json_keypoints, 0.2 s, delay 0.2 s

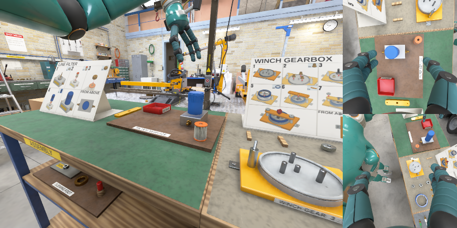R 366 -109 468, -10 62 -78, 99 17 1, 126, tips 0 -75 146, 12 74 147, -12 74 147. L 540 365 257, 19 -31 -93, -96 -23 -12, 100, tips 0 60 146, 12 -57 147, -12 -57 147. Base. Head 46 17. Camera 173 67 206, 66 69 -30, 72 -70 0
{"right": {"points": [377.4, -182.9, 561.5, 293.6, -121.0, 467.2, 437.7, -96.7, 468.4], "thumb": [0.0, -74.9, 145.6], "index": [11.5, 73.6, 146.7], "middle": [-11.5, 73.6, 146.7]}, "left": {"points": [517.5, 401.8, 369.0, 482.6, 351.1, 249.9, 598.0, 379.2, 264.2], "thumb": [0.0, 59.8, 145.6], "index": [11.5, -56.9, 146.6], "middle": [-11.5, -56.9, 146.6]}, "base": [0.0, 0.0, 0.000], "head": [0.801, 0.303]}

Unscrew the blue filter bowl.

{"right": {"points": [378.2, -182.8, 560.4, 294.3, -120.9, 466.4, 438.3, -96.7, 467.2]}, "left": {"points": [555.4, 383.5, 339.6, 513.6, 360.9, 217.1, 619.5, 370.4, 225.7], "thumb": [0.0, 54.9, 145.7], "index": [11.5, -49.0, 146.6], "middle": [-11.5, -49.0, 146.6]}, "base": [-0.1, -0.2, 0.000], "head": [0.799, 0.303]}
